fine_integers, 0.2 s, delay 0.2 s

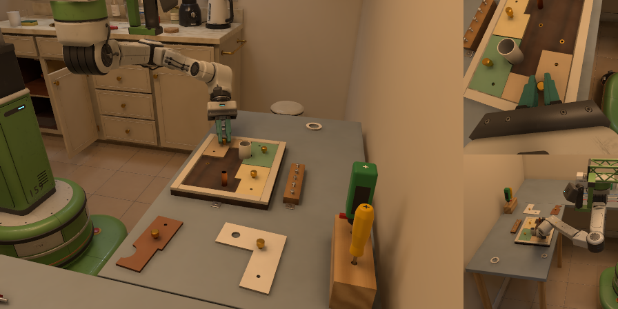R 707 98 47, 26 -61 -74, -92 -40 0, 17. Base. Camera 1011 -892 560, -24 84 -48, 96 27 0
70685,9847,4673,21874,-14347,8355,1697,0,0,0

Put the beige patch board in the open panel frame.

70498,10022,4332,21863,-14338,8392,5,1,3,-1
